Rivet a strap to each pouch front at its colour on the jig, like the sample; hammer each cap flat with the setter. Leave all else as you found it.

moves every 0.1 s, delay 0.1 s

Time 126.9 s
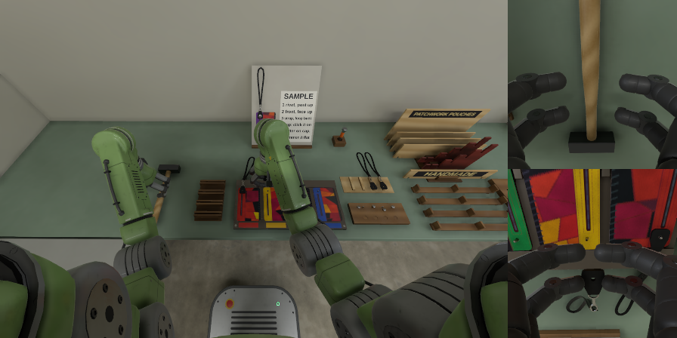C554 R514659347500600501400500500007t518487628i518510627m482517631r482484631e538623281 L411658338500600499400500504045t518531631i518469631m482470630r482531630e440622273 E500554

R504516489
R502509496
R501503499
hold
hold
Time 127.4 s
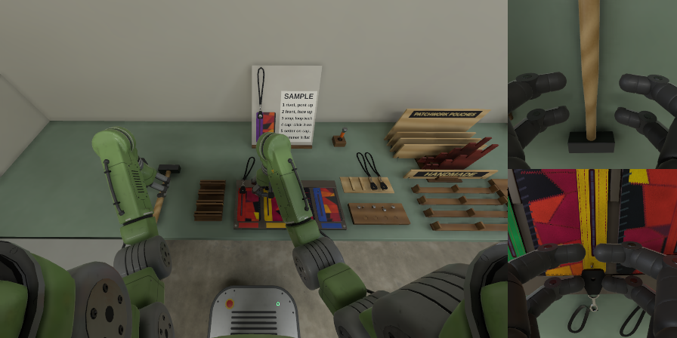C554 R515665343500600500400500500007t518487628i518510627m482517631r482484631e540629275 L411658338500600499400500504045t518531631i518469631m482470630r482531630e441622273 E500554

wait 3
R502499499
hold
R501500499
hold
hold
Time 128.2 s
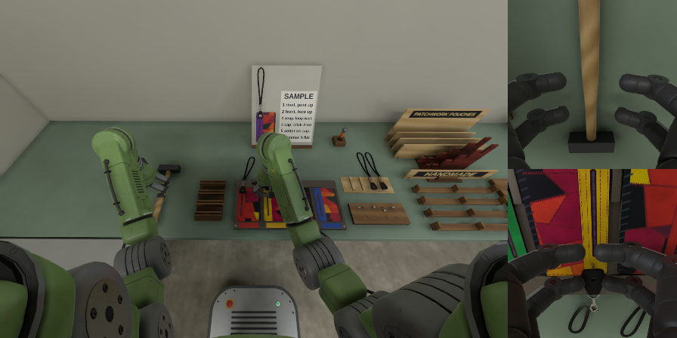C554 R516665343500600500400500500007t518487628i518510627m482517631r482484631e541629275 L411658338500600499400500504045t518531631i518469631m482470630r482531630e441622273 E500554

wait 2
R501500499
R501507500
R501515501e501505499
R501516500
R501512499
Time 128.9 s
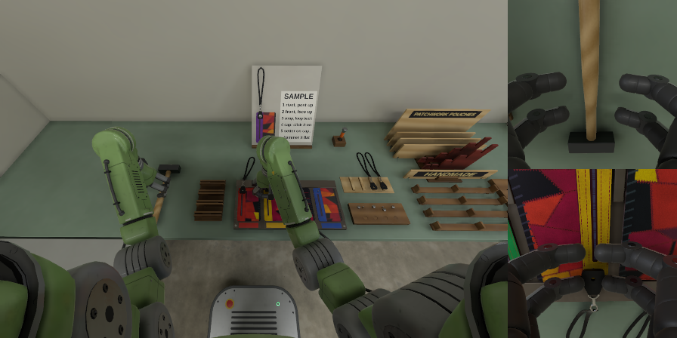C554 R516670343500600500400500500007t518487628i518510627m482517631r482484631e541631275 L411658338500600499400500504045t518531631i518469631m482470630r482531630e441623273 E500554

R500506499
hold
hold
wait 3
Rt500498500i500502501m500493496r500507496
Rt500494501i500507502m500499498r500500498
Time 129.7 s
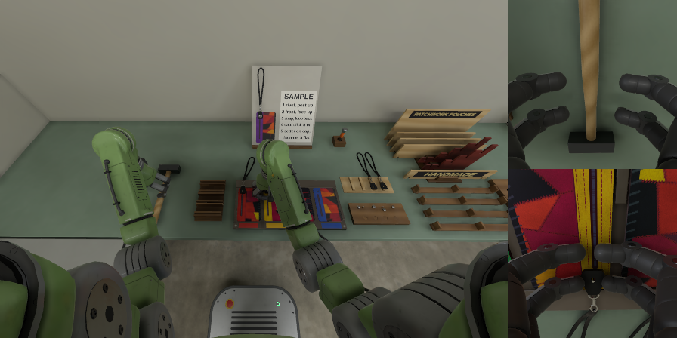C554 R515673343500600500400500500007t518487628i518510627m482517631r482484631e541632274 L411658338500600499400500504045t518531631i518469631m482470630r482531630e441623273 E500554

Rt500492502i500512503m500505499r500495499
Rt500493502i500511503m500506500r500494500
Rr500494501
hold
Rr500499500
